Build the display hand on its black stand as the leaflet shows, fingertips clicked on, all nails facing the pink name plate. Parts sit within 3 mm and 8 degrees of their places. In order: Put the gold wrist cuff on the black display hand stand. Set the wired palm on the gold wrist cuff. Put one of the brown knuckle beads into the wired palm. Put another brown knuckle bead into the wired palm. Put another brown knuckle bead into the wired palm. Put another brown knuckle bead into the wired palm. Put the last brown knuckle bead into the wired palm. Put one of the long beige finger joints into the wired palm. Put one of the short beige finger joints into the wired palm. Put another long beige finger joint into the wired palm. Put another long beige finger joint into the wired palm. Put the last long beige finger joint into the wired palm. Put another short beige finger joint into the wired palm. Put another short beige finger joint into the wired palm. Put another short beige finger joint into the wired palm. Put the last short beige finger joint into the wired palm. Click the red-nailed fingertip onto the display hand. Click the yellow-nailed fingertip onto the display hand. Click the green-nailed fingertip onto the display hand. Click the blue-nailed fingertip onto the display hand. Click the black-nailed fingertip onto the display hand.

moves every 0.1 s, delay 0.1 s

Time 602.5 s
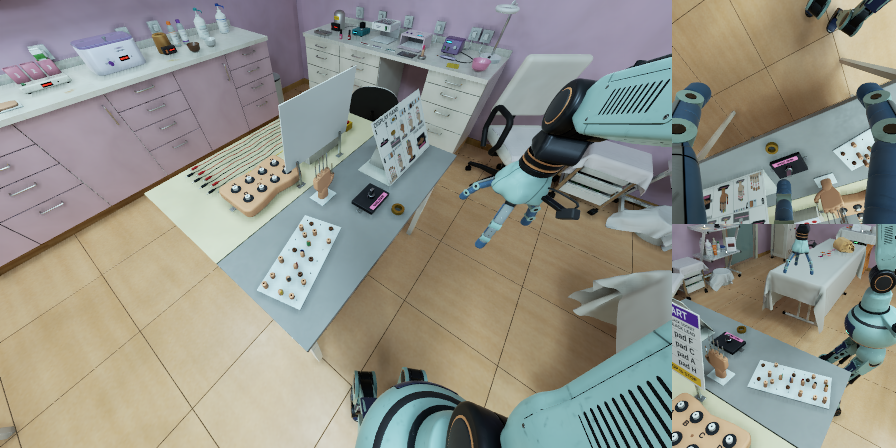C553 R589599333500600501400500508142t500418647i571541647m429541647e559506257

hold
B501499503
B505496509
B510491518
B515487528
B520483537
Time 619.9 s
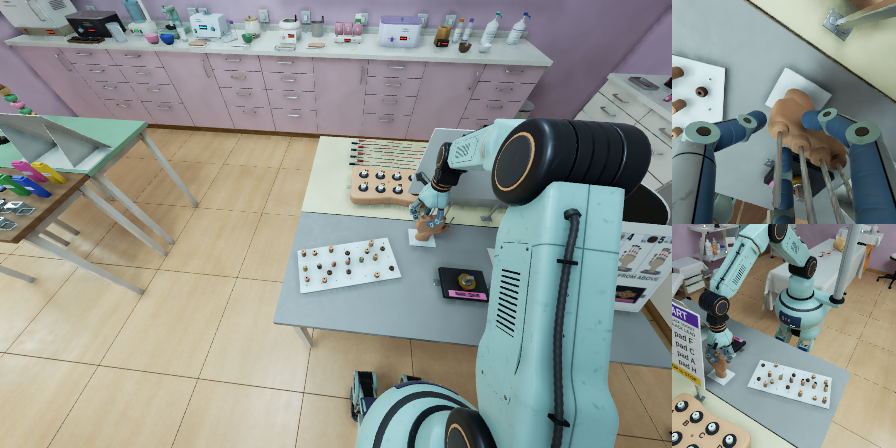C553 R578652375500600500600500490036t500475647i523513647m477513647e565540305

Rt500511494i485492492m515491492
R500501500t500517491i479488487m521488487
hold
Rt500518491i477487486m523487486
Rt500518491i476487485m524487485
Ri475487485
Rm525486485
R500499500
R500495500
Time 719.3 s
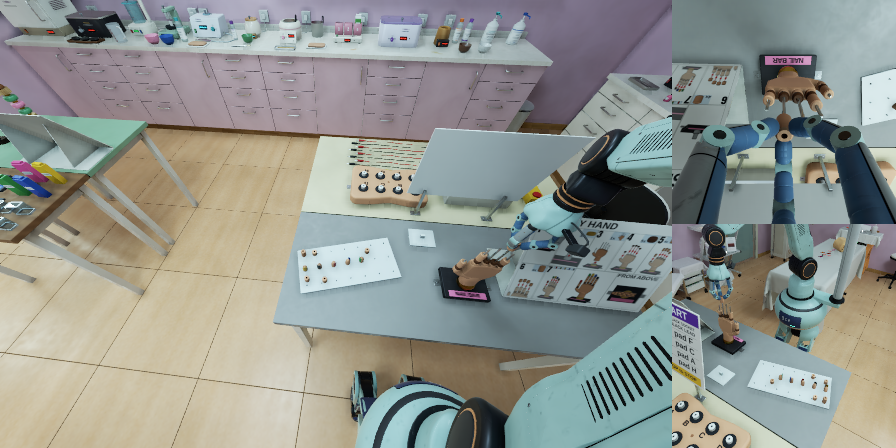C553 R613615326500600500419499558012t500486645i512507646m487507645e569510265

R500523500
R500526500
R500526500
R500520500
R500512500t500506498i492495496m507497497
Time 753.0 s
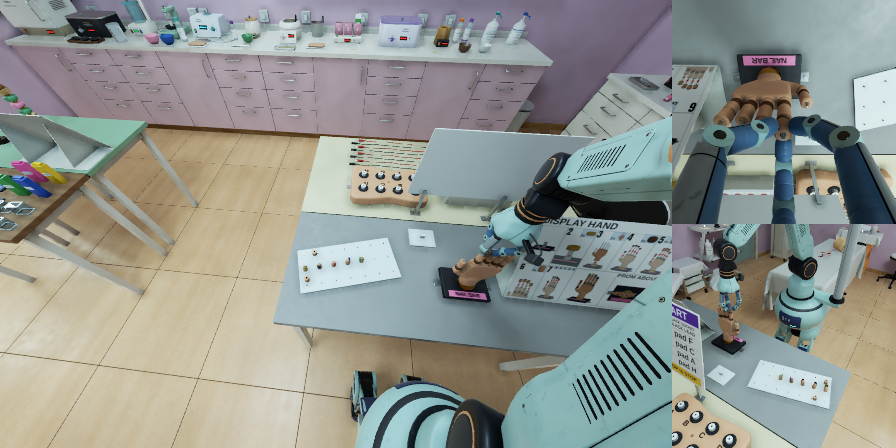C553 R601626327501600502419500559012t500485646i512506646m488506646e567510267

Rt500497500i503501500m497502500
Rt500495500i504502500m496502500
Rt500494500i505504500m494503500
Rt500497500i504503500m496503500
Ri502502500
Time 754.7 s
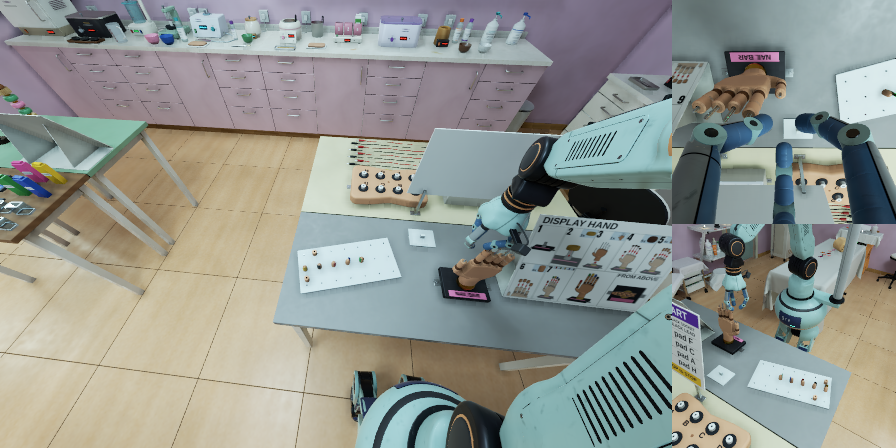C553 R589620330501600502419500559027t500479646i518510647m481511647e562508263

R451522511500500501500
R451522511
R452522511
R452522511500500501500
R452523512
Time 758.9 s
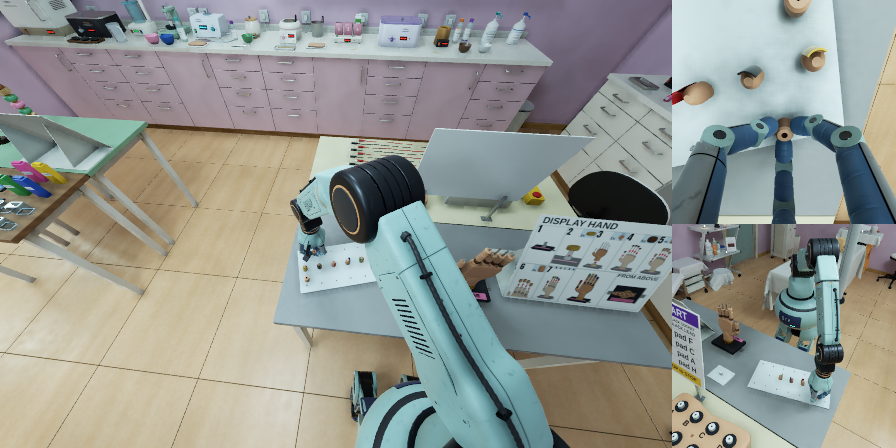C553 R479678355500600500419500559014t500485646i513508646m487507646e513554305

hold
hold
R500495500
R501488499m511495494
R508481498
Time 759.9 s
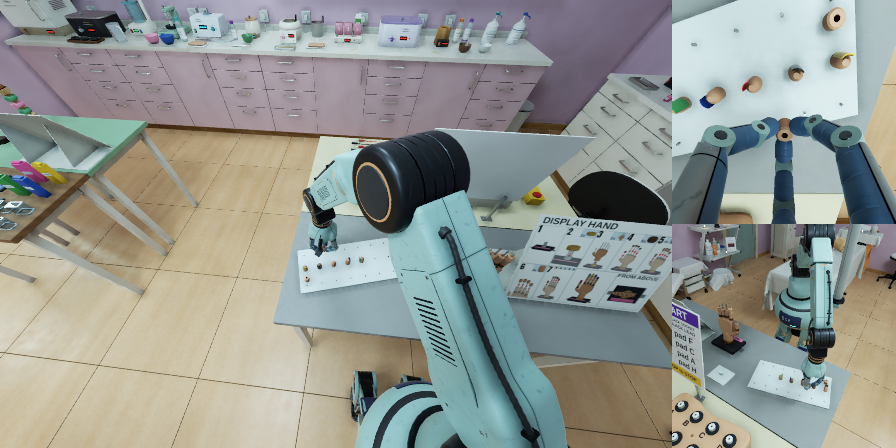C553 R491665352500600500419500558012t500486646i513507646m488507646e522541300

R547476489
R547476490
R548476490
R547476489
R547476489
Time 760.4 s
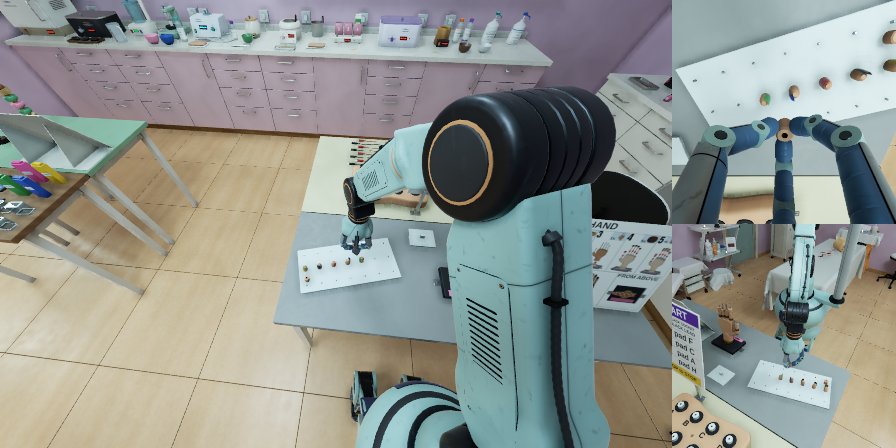C553 R517653347499600500419499558012t500486646i513507646m488507646e537526292

R547477490
R547477490
R547476490
R546476490
R547476490
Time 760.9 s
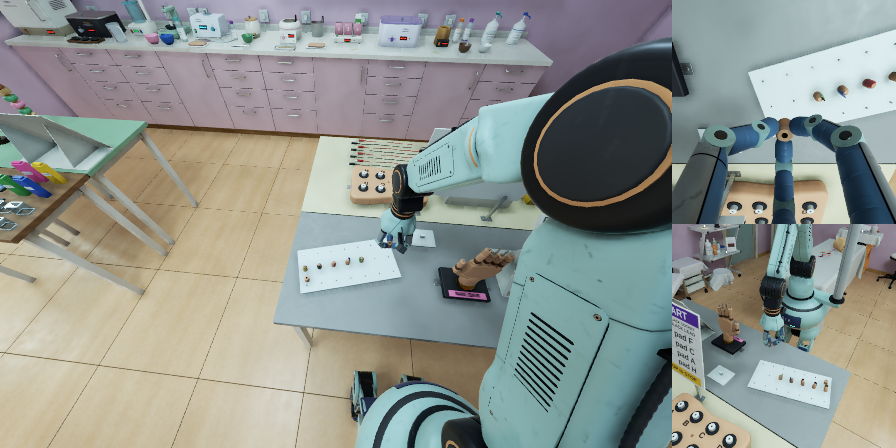C553 R543640341499600500419500558012t500486646i513507646m488507646e550516280

R547476490
R547476490
R547477490
R547477490
R547476490
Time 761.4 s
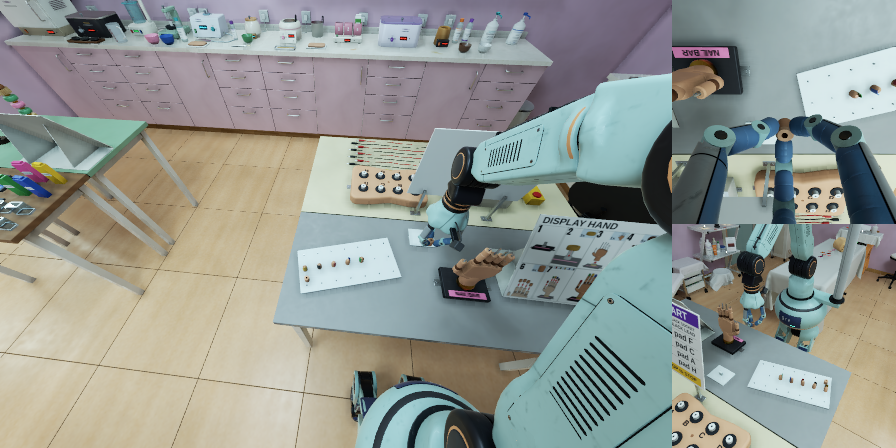C553 R569627335499600500419499558012t500486646i513507646m488507646e558510269

R548476491
R548477490
R548478490
R547482490
R546487491
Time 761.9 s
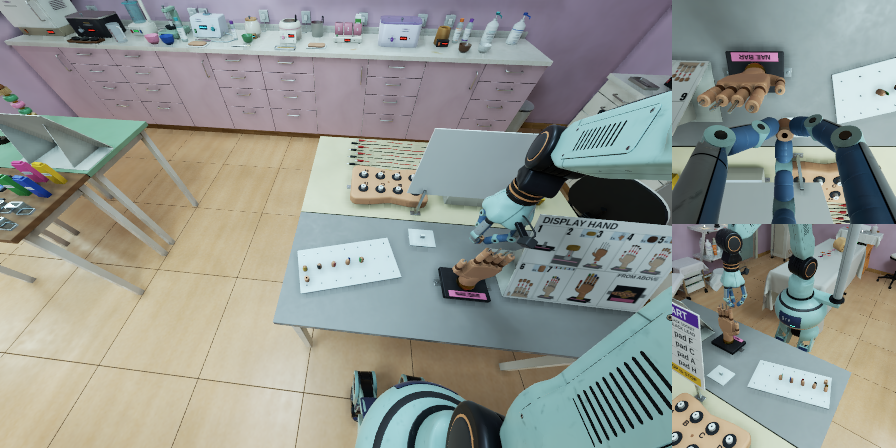C553 R595614330500600500419500558012t500486646i513507646m488507646e563507262

R539497492
R529507494t500509495m510495495
R516512497
R507511499
hold
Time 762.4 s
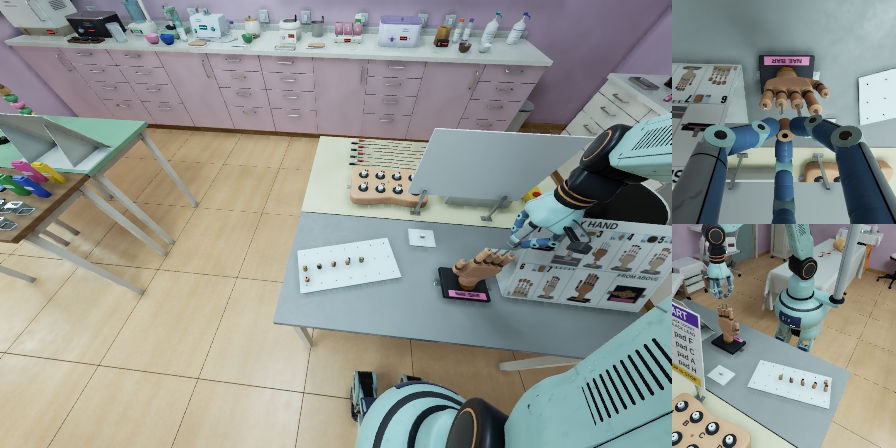C553 R612613326500600500419500558012t500486646i513507646m488507646e568509264

R500502500
hold
hold
R500504500500501501500
R500508500501501501500
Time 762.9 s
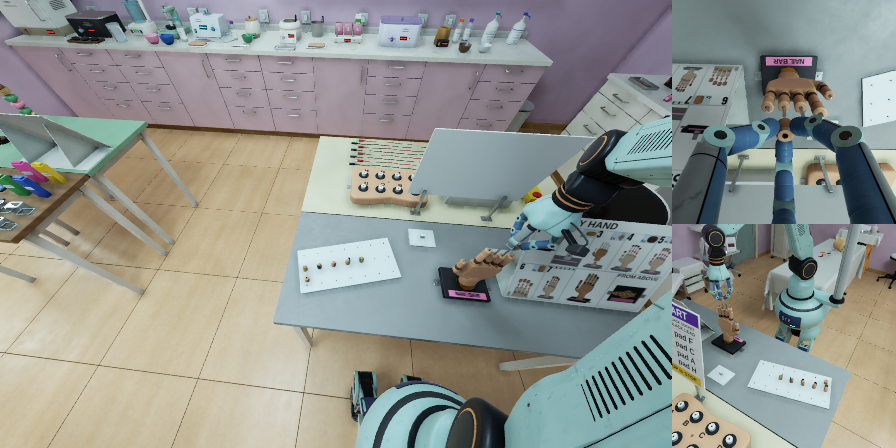C553 R613615326500600500419500558012t500487645i513507646m488507646e569510265

R501511500
R501512500
R500515500
R500517500500500501500
R500515500
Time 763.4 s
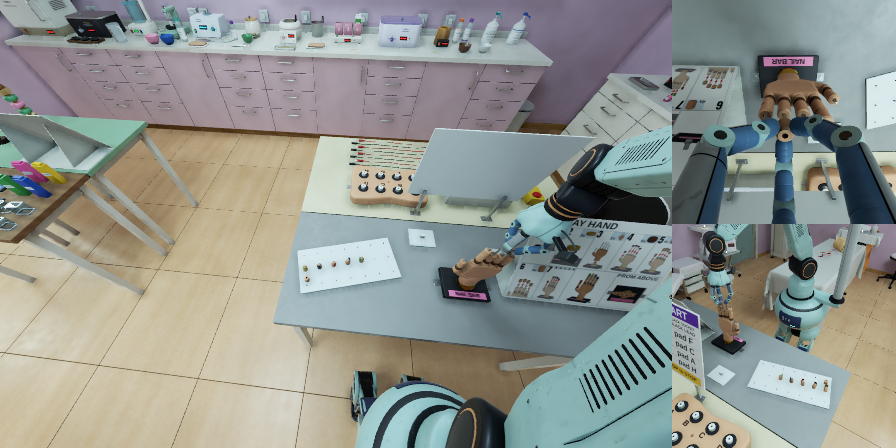C553 R613622326499600500419499559012t500487645i513507646m488507646e571511267

R500510500t500506497i492495495m508496496
R499505500t500502499i497498499m503499499
Rt500499500i501501500m499501500
R500500500t500497500i503502500m497502500
Rt500496500i504502500m496502500
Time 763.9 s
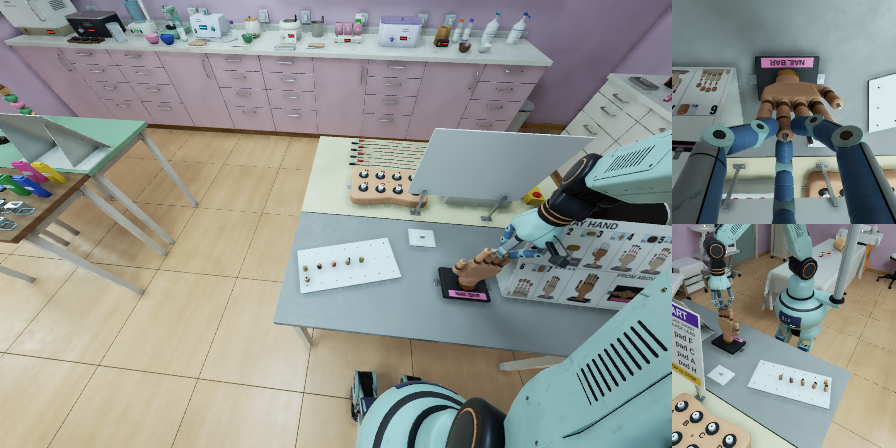C553 R613626326499600500419499559015t500485646i514508646m487508646e572512270

hold
Rt500497500m497502500
Rt500497500m498501500
Rt500498501i501501500m498501500
Rt500498501
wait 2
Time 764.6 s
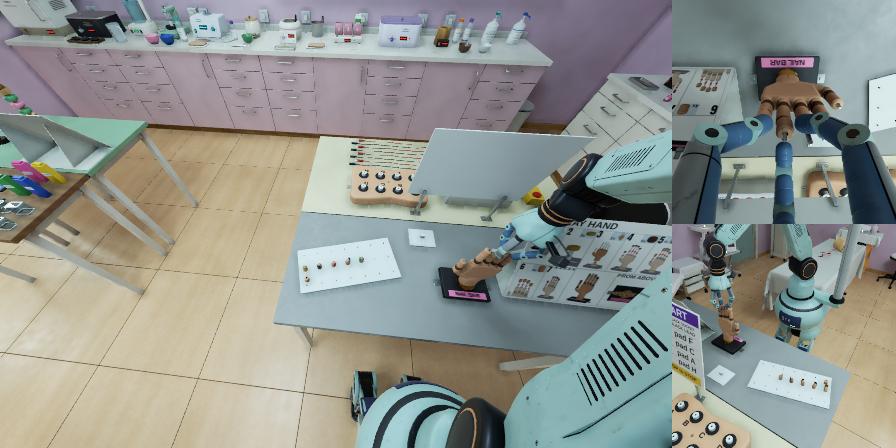C553 R613626326499600500419499559026t500479646i518511646m482510646e572512270

R500495500
R500488500
R497478500
R491473500
R479480501500501500500
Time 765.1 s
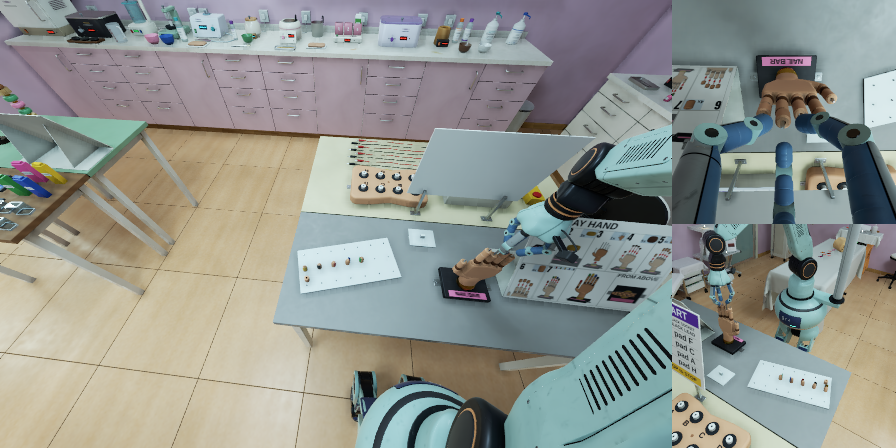C553 R612619326499600500419499559026t500479647i518511646m482510646e571511267

R466492501
R456505501500502500500
R451514502500502500500
R450519502500502500500
R449521501500503500500
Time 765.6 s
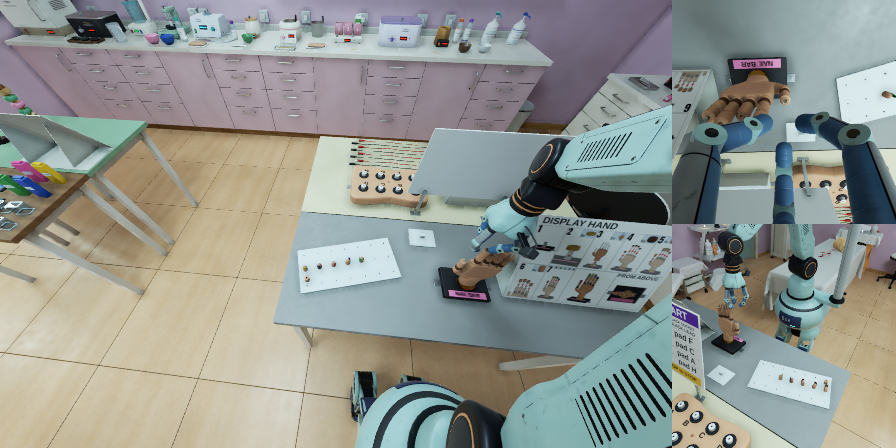C553 R594618327500600501421499561026t500479647i518511646m482510646e563507262

R449521501500503501500
R450521502500503501500
R451522502500503501500
R450523501500503501500
R450522501500503501500
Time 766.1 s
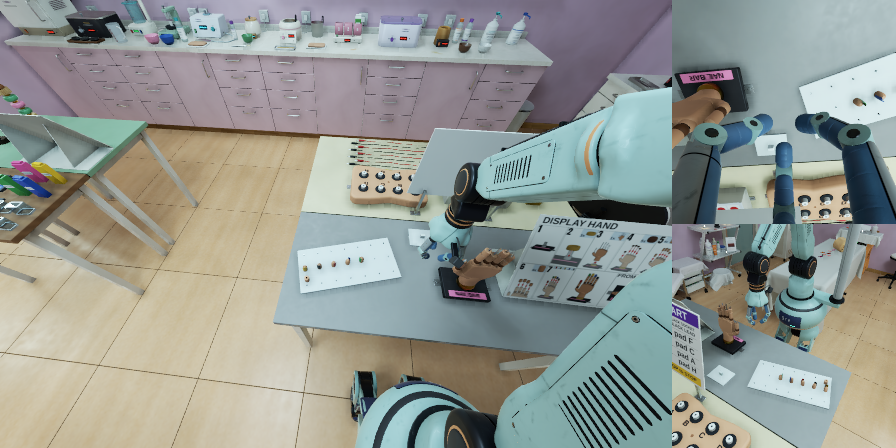C553 R564631327500600500425500566026t500479647i518511646m482510646e557508265

R449522501500503501500
R449522502500503500500
R449522502500504500500
R450522502500504501500
R450522502501503501500
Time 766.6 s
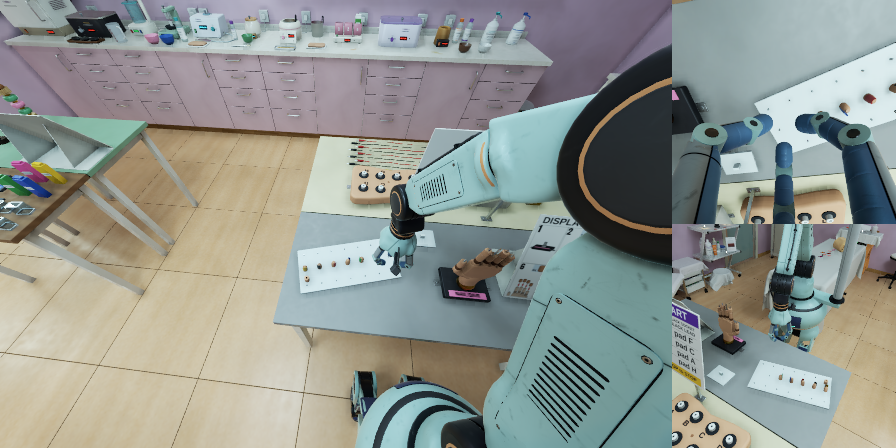C553 R536643328501600500429501570026t500479647i518511646m482510646e548512274

R450523502501503501500
R449523502500503501500
R450522502500503501500
R450522502500503501500
R449523502500503501500
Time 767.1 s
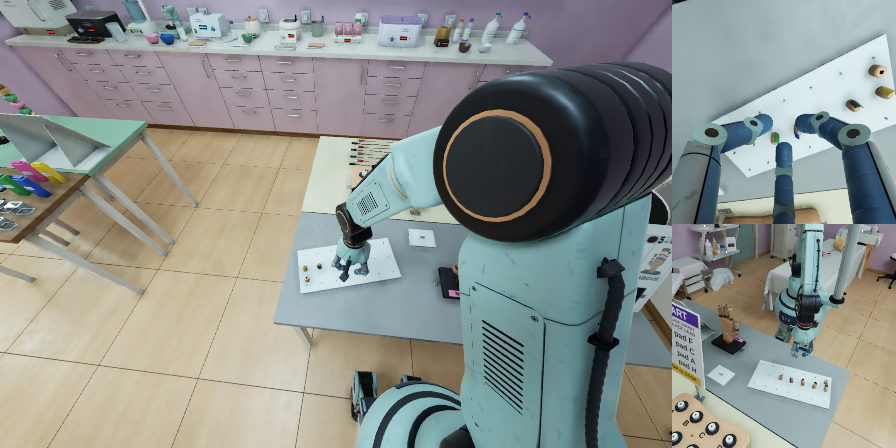C553 R508655328501600500433501574026t500479647i518511646m482510646e534521284

R450522503500503501500
R451522502
R453521502501502501500
R460518502
R469514501500501501500
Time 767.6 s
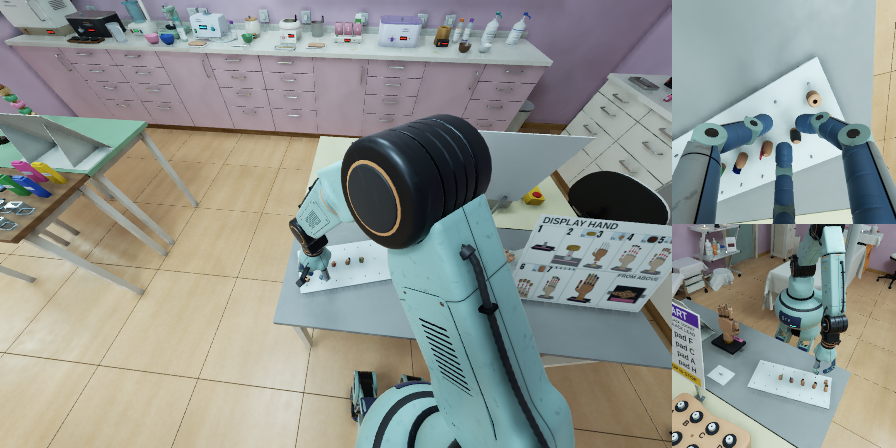C553 R484666329501600500436501577026t500479647i518511646m482510646e517533291

R479510501
R487506501
R494503501
hold
hold
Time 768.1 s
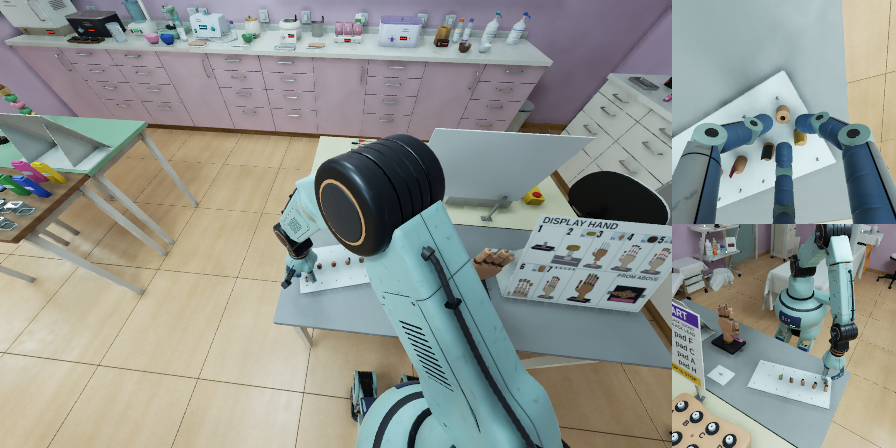C553 R473671330500600500437500578026t500479647i518511646m482510646e510539293

hold
R501503499
R501508499
R501514499
R500517499
R500513500
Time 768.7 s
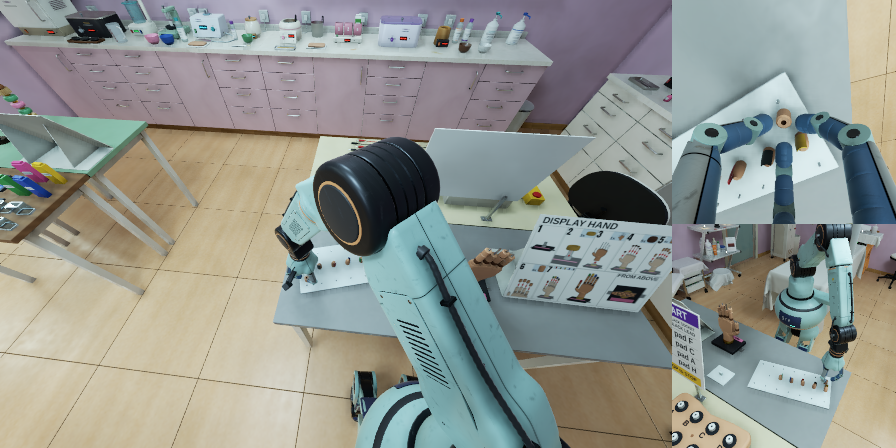C553 R474674329500600500437500578026t500479647i518511646m482510646e509541294

R500508500
R500504500
hold
hold
Rt500505500i496498500m504498500
hold
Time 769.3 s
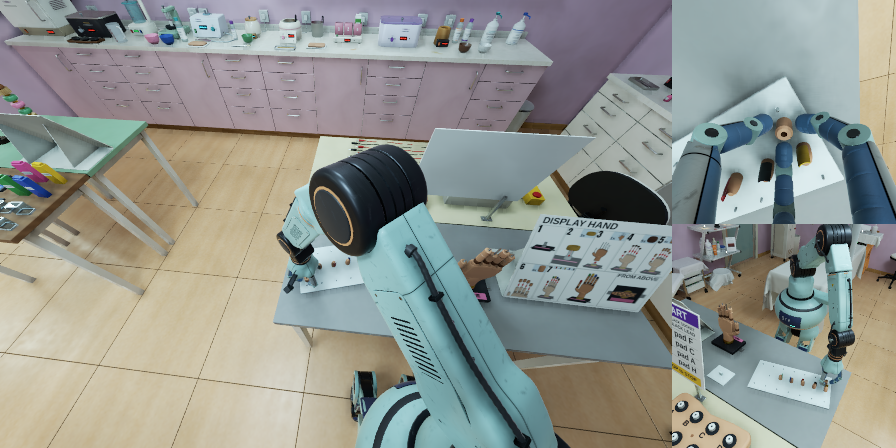C553 R474678329500600500437500578026t500479647i518511646m482510646e508544295

Rt500505500i496498500m504498500
Rt500505500i496497500m504498500
R500501500t500501499i499499499m501499499
Rt500505498i494496497m506496497
Rt500508496i490494495m510494495
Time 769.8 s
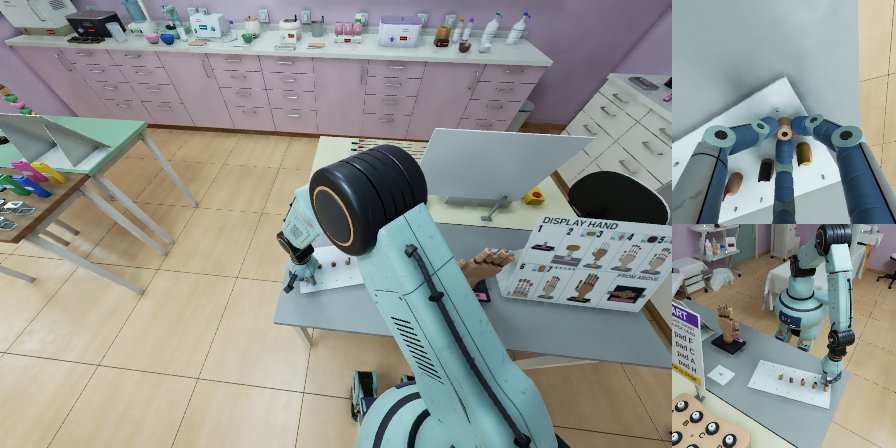C553 R474678329500600500437500578015t500485647i514508647m486508647e508544295

Ri490494495m510494495
hold
hold
R500494500t500508496i490494494m510495495
R502487500
